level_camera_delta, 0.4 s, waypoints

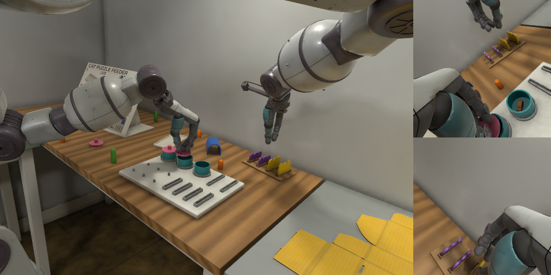R 250 336 943, 0 100 1, 44 -1 90, 18, tips 21 39 153, 34 77 155, 9 78 154. L -50 381 910, -1 100 0, -79 -1 -62, 3, tips 21 -44 153, 34 -67 155, 9 -68 154. Base. Camera 473, 3 35 94, 100 -8 0

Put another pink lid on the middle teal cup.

R499500500500500500499t500500500i500501500m500500500 L507504499500499499497t501494498i499504498m500502498 B499499500
